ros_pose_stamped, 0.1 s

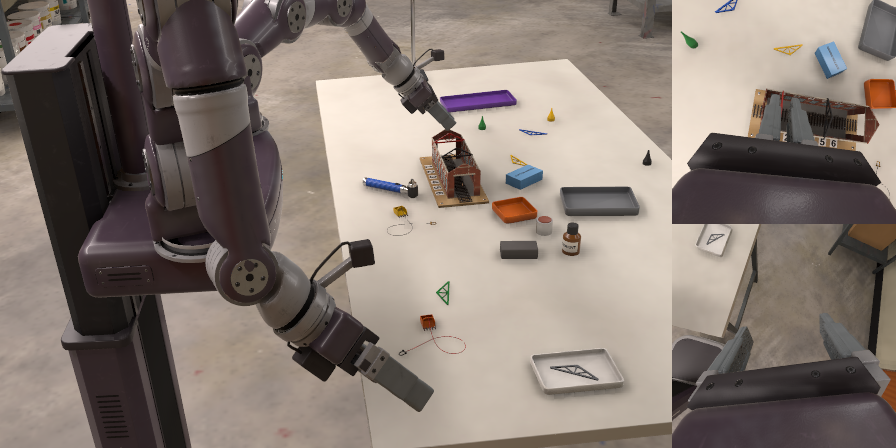R 302 -434 1060, 67 5 -74, 41 -85 32, 94. L 492 636 919, 65 4 -76, 7 -100 0, 15. Base. Camera 272 -1141 1660, -3 87 -49, 100 0 -6
right_pose: {position: {x: 0.3018, y: -0.4342, z: 1.0601}, orientation: {x: 0.895, y: 0.261, z: 0.352, w: 0.076}}
right_gripper: {position: 0.0940}
left_pose: {position: {x: 0.4921, y: 0.6363, z: 0.9188}, orientation: {x: -0.938, y: -0.031, z: -0.344, w: 0.009}}
left_gripper: {position: 0.0145}
base: {forward: 0.0000, left: 0.0000, turn_left: 0.000}

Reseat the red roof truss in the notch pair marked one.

right_pose: {position: {x: 0.3019, y: -0.4345, z: 1.0599}, orientation: {x: 0.896, y: 0.261, z: 0.352, w: 0.075}}
left_pose: {position: {x: 0.4927, y: 0.6364, z: 0.9150}, orientation: {x: -0.937, y: -0.032, z: -0.347, w: 0.013}}
base: {forward: 0.0000, left: -0.0001, turn_left: 0.000}
